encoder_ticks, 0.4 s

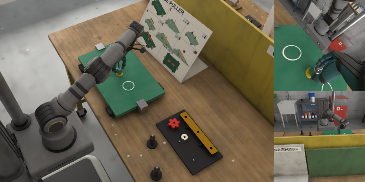R joints 0 56 43 56 -15 110 -147, 450 170 82, 0 0 -100, -100 -7 0, 28, tips 13 19 105, 18 60 106, 3 59 105. Torso joints 507. Base. Camera 30 -715 1176, 31 52 -79, 86 -51 0
2043,2689,2533,2683,1873,3304,377,28,13,19,105,18,60,106,3,59,105,507,0,0,2048

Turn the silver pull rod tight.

2043,2688,2534,2685,1871,3304,374,26,13,21,105,18,58,106,3,58,105,507,0,0,2048
